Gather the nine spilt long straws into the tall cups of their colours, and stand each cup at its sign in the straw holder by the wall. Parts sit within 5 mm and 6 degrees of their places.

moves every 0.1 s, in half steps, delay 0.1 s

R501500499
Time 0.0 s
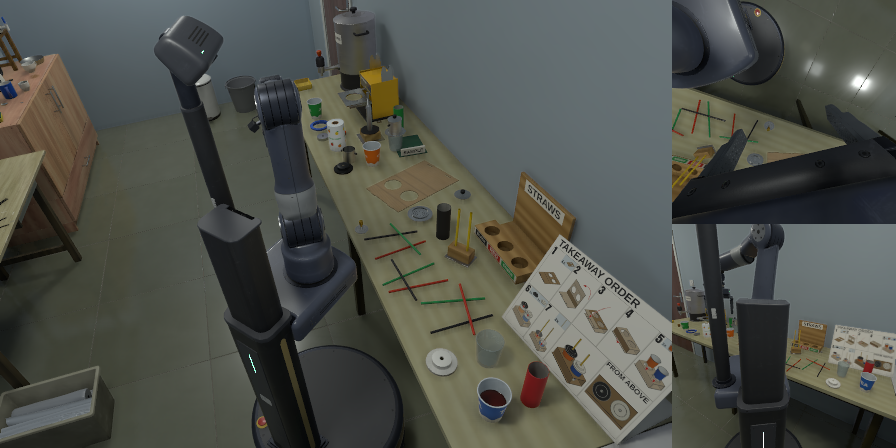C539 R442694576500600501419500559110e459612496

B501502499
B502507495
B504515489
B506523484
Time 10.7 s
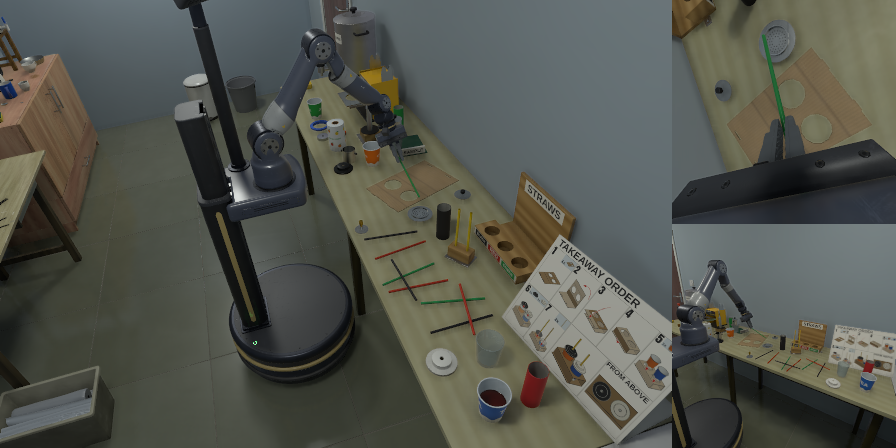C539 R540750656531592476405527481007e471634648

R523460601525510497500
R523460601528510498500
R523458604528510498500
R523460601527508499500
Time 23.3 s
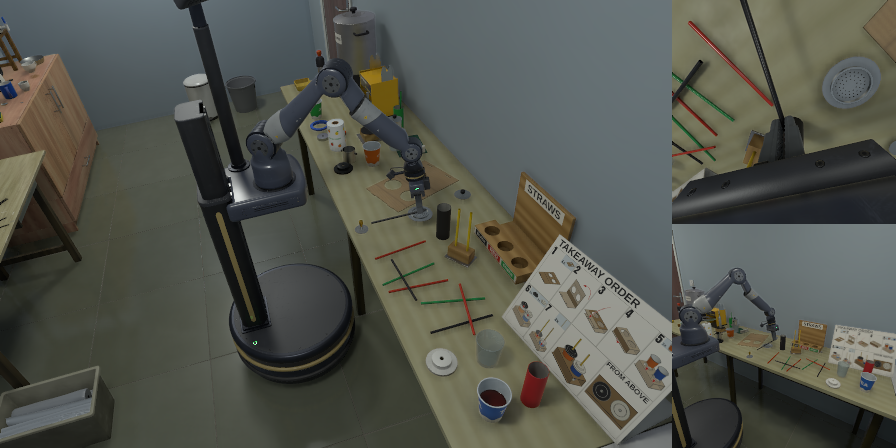C539 R551759580515596477510521597006e483642608

R528438492481518474500
R526440492483518474500
R526438492483516474500
R526438492482516473500
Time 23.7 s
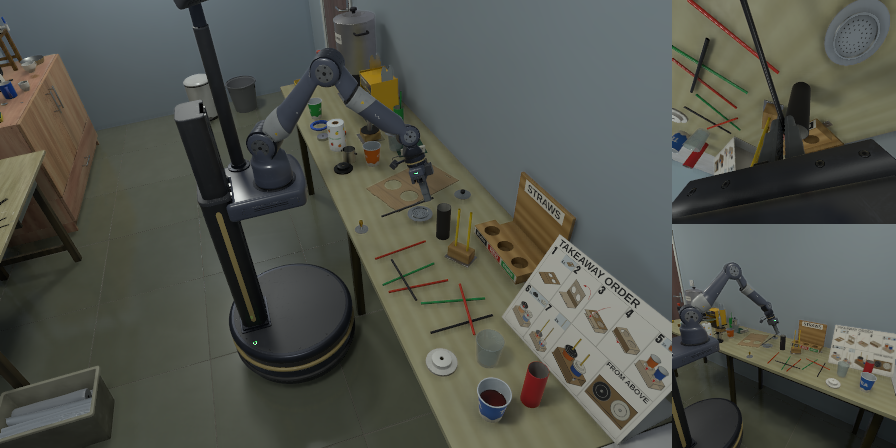C539 R557745578529588462528530591006e478637612

R524440493483518472500
R521442493486518472500
R520442492486516472500
R517444492485514470500
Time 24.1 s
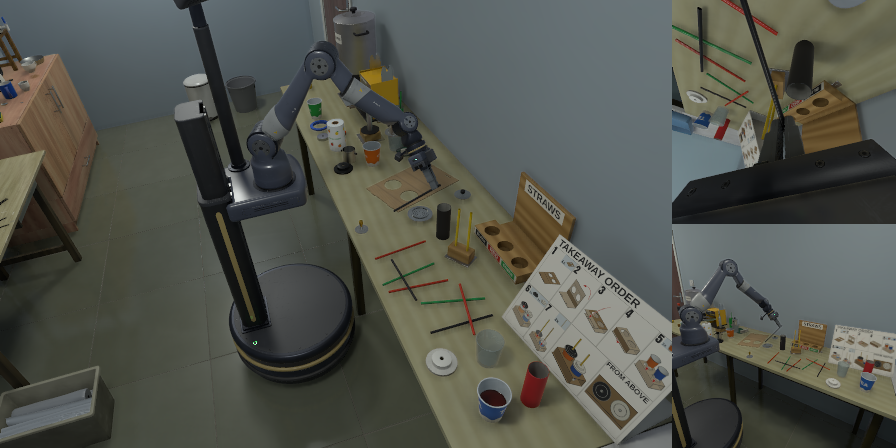C539 R563732576541575448546532582006e475633616

R517444492485514470500
R517444495486514469500
R517446495486514469500
R514450495486514469500
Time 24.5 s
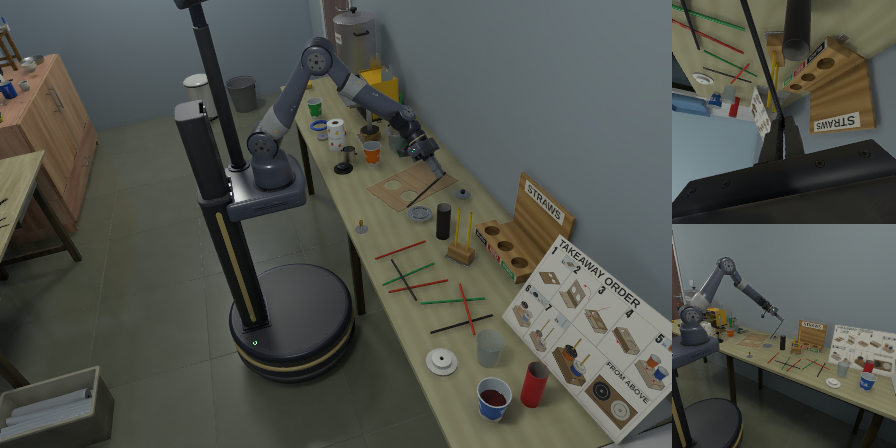C539 R567720575550558436562528573006e473631619

R514454495486514469500
R513460493488512467500
R513464493488512467500
R513470496486512469500
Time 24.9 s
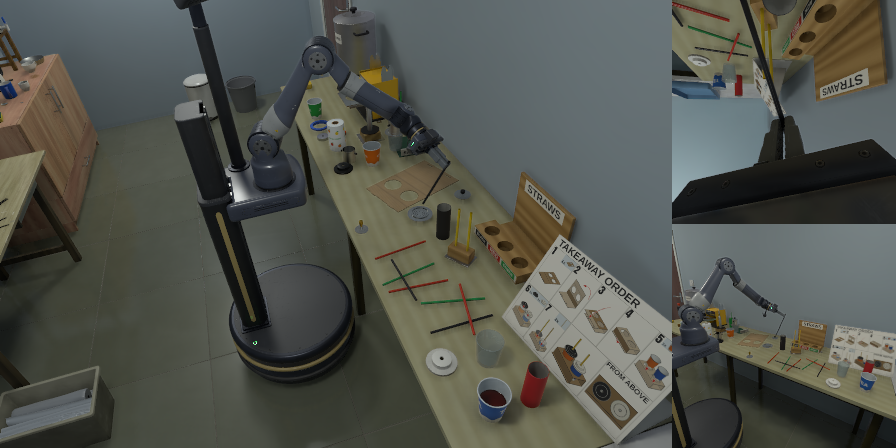C539 R570710574555538426574518564006e475633621

R513476499486510469500
R511482497489510472500
R507488496492508477500
R504492499495504483500
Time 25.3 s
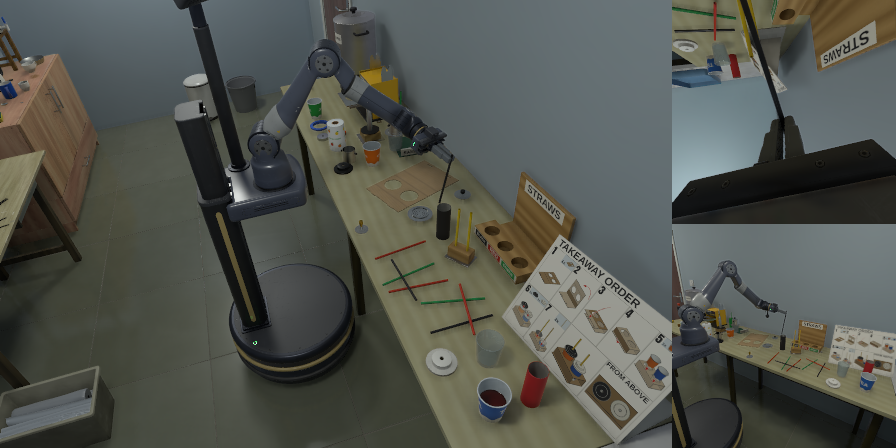C539 R573705573555519419582506557006e480637623

R500496500497502491500
hold
hold
hold
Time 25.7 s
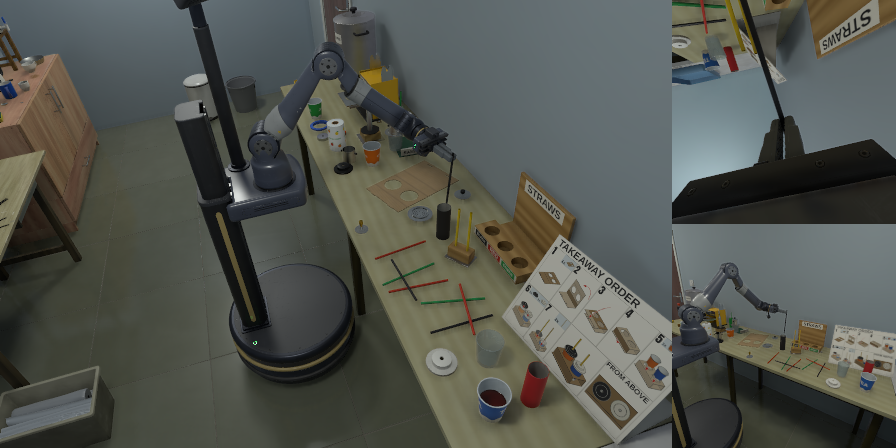C539 R573705573555514418583503556006e481638623

hold
R497500497
R496500496
hold
R499498499
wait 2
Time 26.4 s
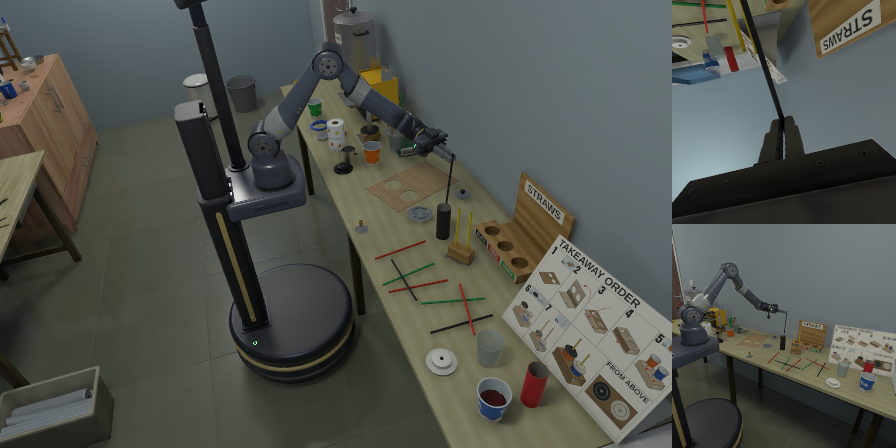C539 R573705573555514418583503556006e481638622

R497516500
R499536501501500501500
R499554501
R497564500
R497576500
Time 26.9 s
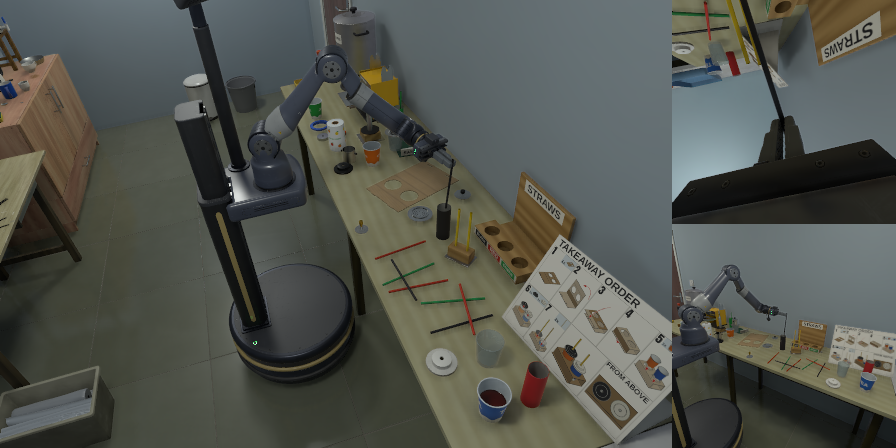C539 R573714573555515418583503556006e486644622

R499578499
R499576499
R499570499
R497560500
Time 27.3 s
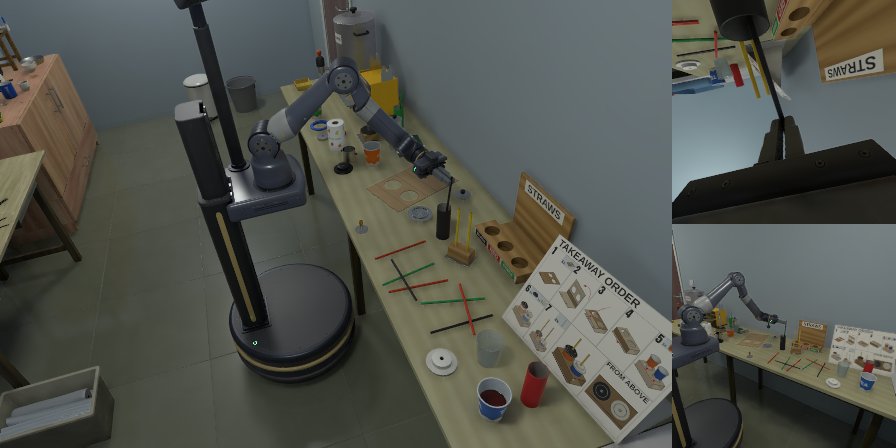C539 R573731573555515418583503556006e494655622

R497548500
R497532500
R497518500
R499506501
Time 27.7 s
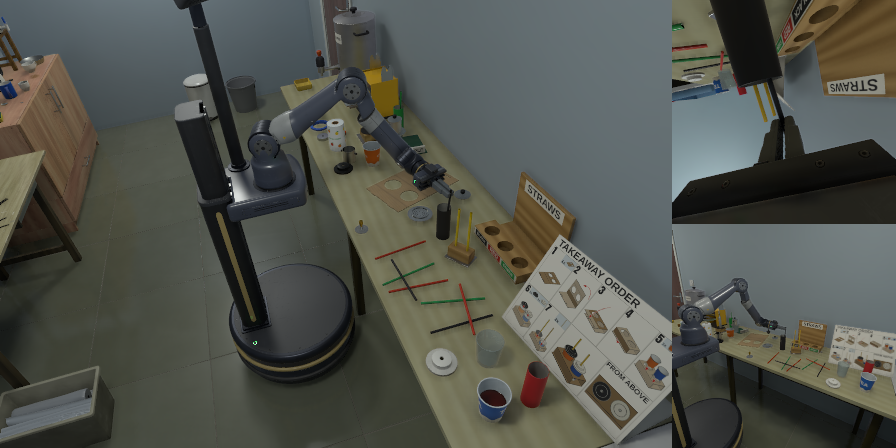C539 R574741573555515418583503556006e498661622

hold
hold
hold
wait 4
R499498499500500500511
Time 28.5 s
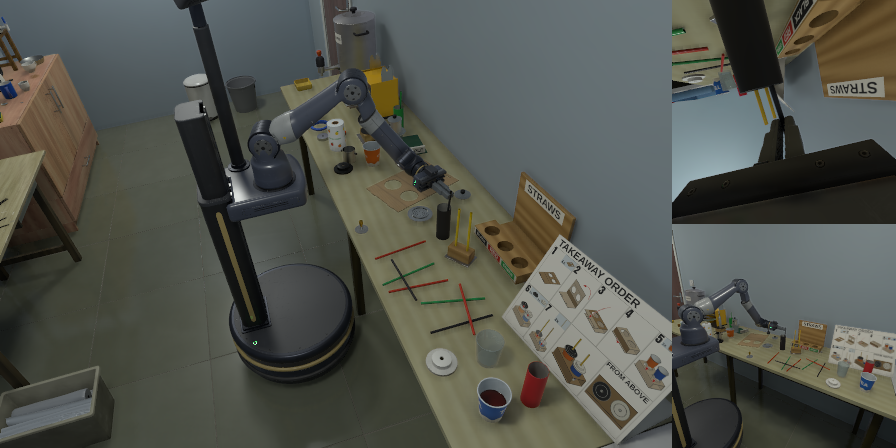C539 R574741573555515418583503556006e498661622

hold
hold
hold
R493490507
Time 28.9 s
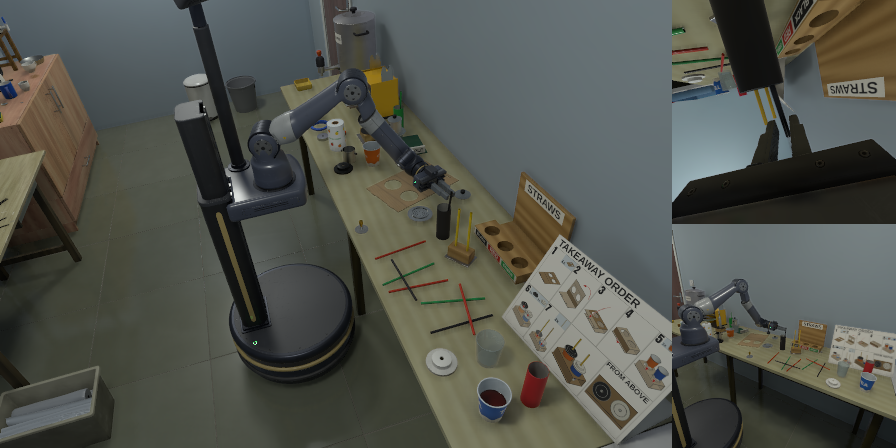C539 R574741573555515418583503556017e498661622

R486476520
R470470524503502500500
R449474516508506503500
R434496495517508506500
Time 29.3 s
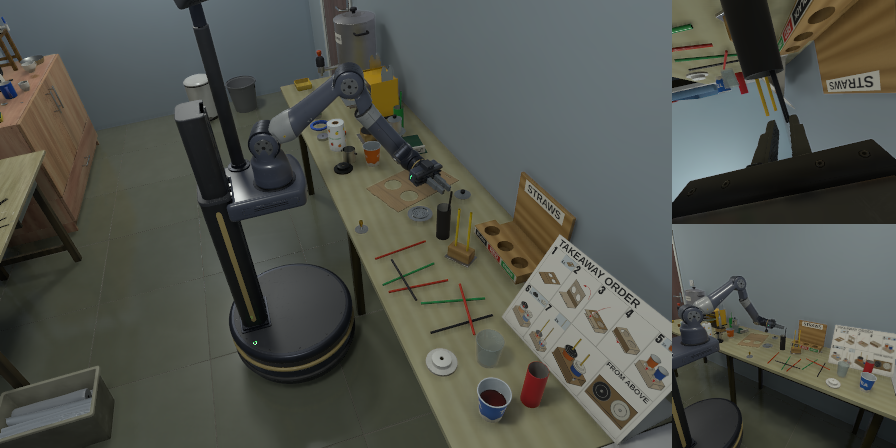C539 R567736577553518417584502555017e493653625

R425530464524510510500
R423554444528514512500
R424560440528514512500
R427564440528512512507
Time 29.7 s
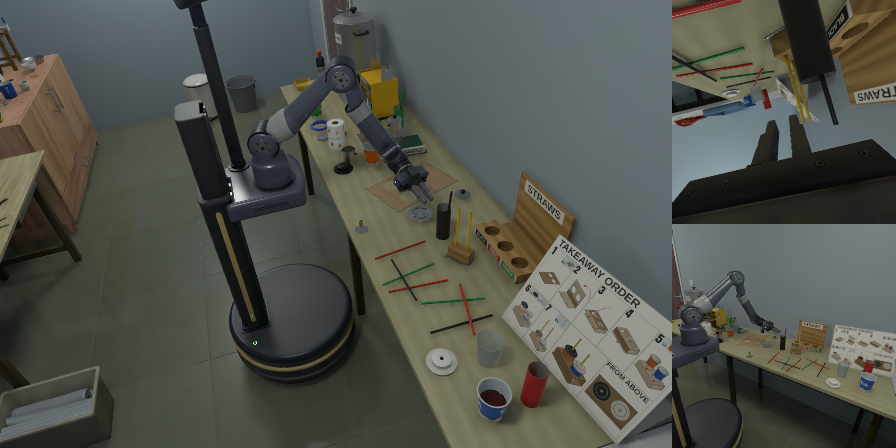C539 R551747567544539419588499547017e490648618

R429562441528512512500
R429562441528514512500
R429560441528514512500
R429560444525512512500
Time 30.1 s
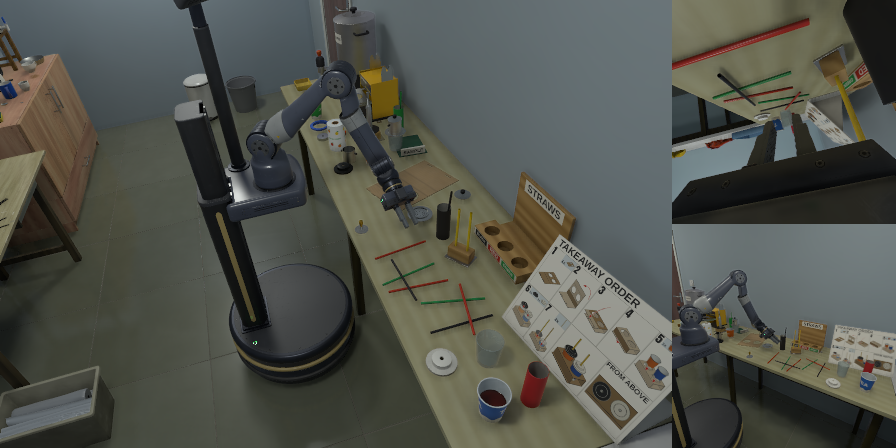C539 R536761553532559426592498538024e487648605

R434556450523510509500
R444548457520510509500
R457536467515508507500
R472522480508504503500
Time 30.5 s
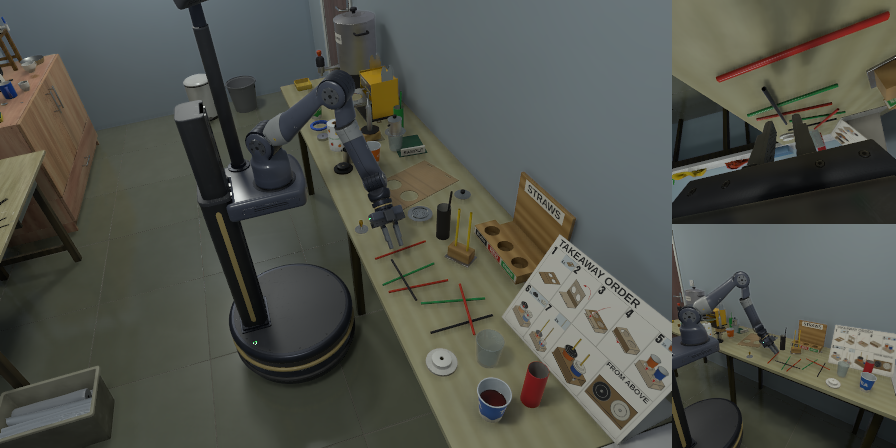C539 R524772543523571433595499532024e485651594

R487510493504502501500
hold
hold
hold
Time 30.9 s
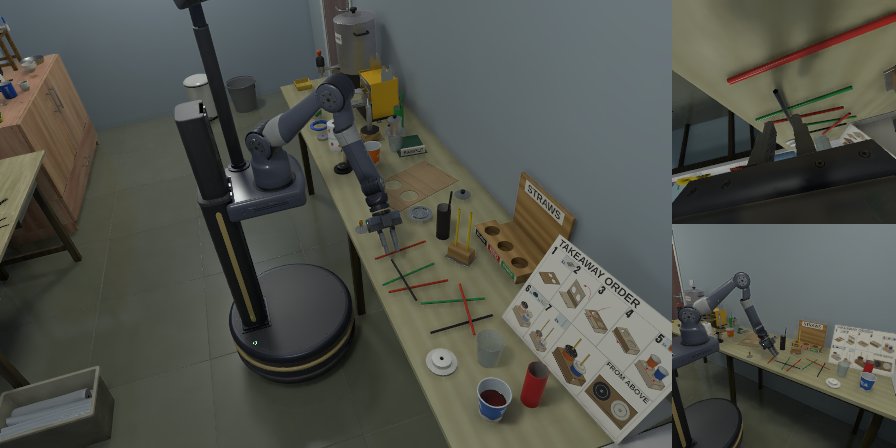C539 R522773542522572435595499531024e485651592

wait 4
R501520496
R503540492
R502544490
R500534492499500499487
